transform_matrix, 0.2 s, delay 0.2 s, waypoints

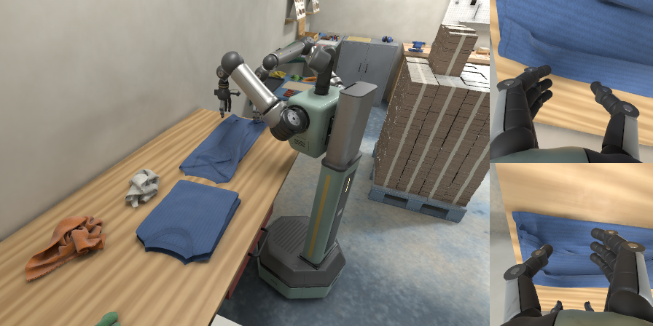R 418 -16 968, -3 3 -100, -55 84 4, 60, tips 0 -39 145, 23 38 147, 0 38 147, -23 39 147. L 596 90 965, 1 -2 -100, -54 84 -2, 62, tips 0 41 145, 23 -39 147, 0 -39 147, -23 -39 147. Base. Camera -509 1168 1635, 54 -63 -55, -74 -67 3
right matrix: -0.837 -0.547 -0.031 0.418 -0.548 0.836 0.032 -0.016 0.008 0.044 -0.999 0.968; gripper: 0.060; thumb: 0.000 -0.039 0.145; index: 0.023 0.038 0.147; middle: 0.000 0.038 0.147; ring: -0.023 0.039 0.147
left matrix: -0.841 -0.541 0.009 0.596 -0.541 0.841 -0.023 0.090 0.005 -0.025 -1.000 0.965; gripper: 0.062; thumb: 0.000 0.041 0.145; index: 0.023 -0.039 0.147; middle: 0.000 -0.039 0.147; ring: -0.023 -0.039 0.147
base: 0.000 0.000 0.000

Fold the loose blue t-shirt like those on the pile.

right matrix: -0.837 -0.547 -0.031 0.418 -0.548 0.836 0.033 -0.017 0.008 0.045 -0.999 0.967; thumb: 0.000 -0.040 0.145; ring: -0.023 0.038 0.147
left matrix: -0.839 -0.544 0.007 0.596 -0.544 0.839 -0.019 0.090 0.005 -0.020 -1.000 0.965; thumb: 0.000 0.040 0.145; ring: -0.023 -0.040 0.147
base: 0.043 -0.004 -0.165
